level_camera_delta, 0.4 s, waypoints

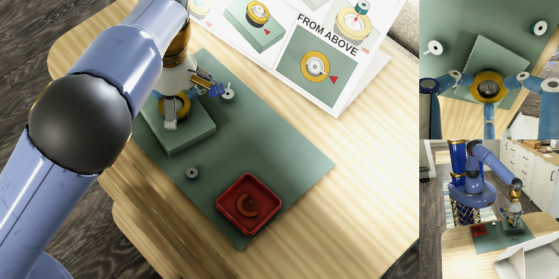R -68 877 564, 0 100 0, -88 0 -48, 51, tips 0 -35 138, 27 17 132, -29 16 133. Base. Camera 933, 0 87 49, 100 0 0

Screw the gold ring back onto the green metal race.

R500502500500610500485t500505498i493497498m509496496 B500500500
